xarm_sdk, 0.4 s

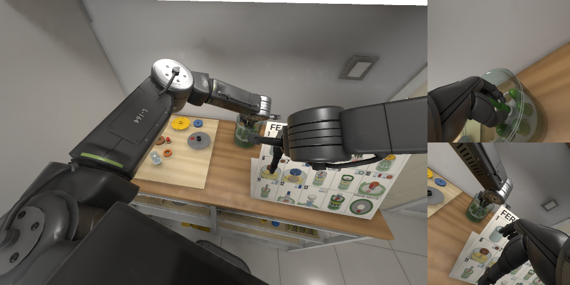R 402 -30 1106, 0 0 -100, 100 0 0, 81, tips 13 -10 103, 18 89 104, 3 90 105, -11 90 102, -24 88 86. L 643 85 961, 0 0 -100, -89 -46 0, 12, tips 12 -27 104, 21 -50 105, 4 -52 105, -8 -35 47, -18 -35 42. Base. Head 24 49. Camera 126 32 1426, 59 27 -76, 41 -91 0
right.set_servo_cartesian([402.0, -29.9, 1105.5, -179.8, 0.0, 90.0])
right.set_gripper_position(850)
right.move_thumb(12.5, -10.4, 103.3)
right.move_index(17.7, 89.0, 104.3)
right.move_middle(3.3, 89.6, 105.3)
right.move_ring(-10.5, 89.9, 102.2)
right.move_little(-23.7, 87.9, 85.7)
left.set_servo_cartesian([643.1, 84.9, 961.0, -180.0, -0.1, -62.6])
left.set_gripper_position(126)
left.move_thumb(12.1, -26.7, 103.7)
left.move_index(21.0, -50.5, 105.1)
left.move_middle(4.1, -52.1, 105.4)
left.move_ring(-8.1, -35.4, 46.8)
left.move_little(-18.4, -35.0, 42.5)
base.move(0.0, 0.0, 0.0)
head.move(24.0, 49.3)

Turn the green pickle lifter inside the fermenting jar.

right.set_servo_cartesian([401.9, -30.1, 1105.6, -179.9, 0.1, 90.0])
left.set_servo_cartesian([642.9, 84.8, 961.1, -180.0, -0.1, -62.6])
left.set_gripper_position(202)
left.move_thumb(12.1, -24.2, 103.8)
left.move_index(21.0, -55.2, 104.5)
left.move_middle(4.1, -56.5, 104.5)
left.move_ring(-8.1, -35.5, 46.6)
left.move_little(-18.2, -35.0, 42.4)
base.move(0.0, 0.1, 0.0)
